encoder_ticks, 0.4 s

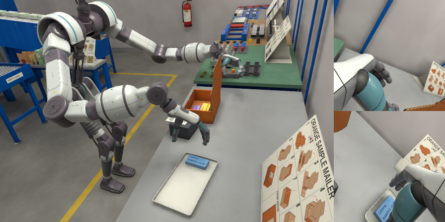R joints 61 49 -32 87 45 -66 8, 826 -437 907, 2 -13 -99, 99 16 0, 114, tips 21 -10 153, 30 125 155, 6 125 155. L joints 63 27 -26 67 89 -47 20, 928 153 968, 3 -91 -41, -100 -4 2, 57, tips 21 -19 153, 30 -96 155, 5 -97 154. Torso joints 492. Base. Camera 1089 -1250 1565, -34 79 -51, 93 34 -10
2738,2602,1682,3038,2564,1298,2142,114,21,-10,153,30,125,155,6,125,155,2768,2359,1756,2815,3061,1509,2280,57,21,-19,153,30,-96,155,5,-97,154,492,0,0,2048

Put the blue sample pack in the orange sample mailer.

2762,2537,1663,2931,2394,1286,2331,114,21,-10,153,30,124,155,6,125,154,2768,2359,1757,2816,3061,1509,2281,57,21,-19,153,30,-96,155,5,-97,155,491,0,0,2048
